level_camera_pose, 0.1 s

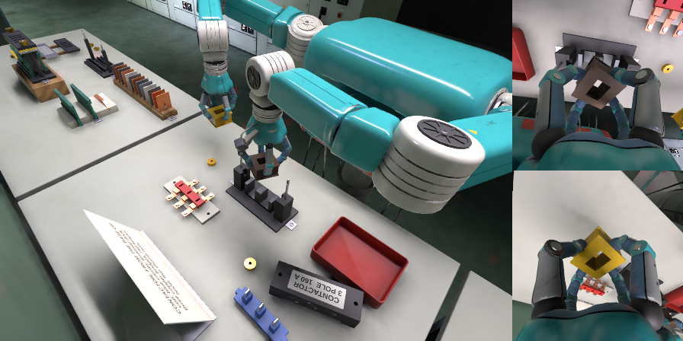R -95 454 706, 1 100 1, 56 1 -83, 46, tips 0 -29 123, 31 0 123, 0 30 123, -32 0 123. L 31 437 474, 0 100 -1, -99 0 -17, 52, tips 0 32 123, 30 0 122, 0 -33 122, -31 0 122. Base. Camera 588, 2 70 71, 100 -3 0
R476613426501600501556501417046t500500500i500500500m500500500r500500500 L508609368500600499401500483052t500500500i500500500m500500500r500500500 B500500500

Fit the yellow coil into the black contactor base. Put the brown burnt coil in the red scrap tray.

R483607414501600501560500420031t500507498i486500496m500486496r514500496 L513598364500600499401500485036t500493498i489500498m501509499r511500497
